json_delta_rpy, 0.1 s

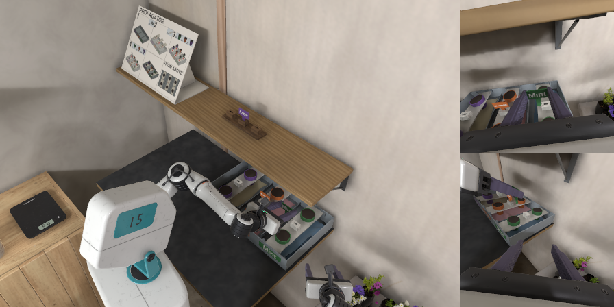R 566 -253 1017, 52 63 -57, 77 -64 0, 76. L 614 -22 1067, 89 14 -43, 15 -99 0, 51. Base. Camera -77 -660 2153, 43 61 -66, 82 -57 -1

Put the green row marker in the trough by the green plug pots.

{"left": {"position": {"x": 12.1, "y": -4.8, "z": -6.9}, "grip": 0.37}}
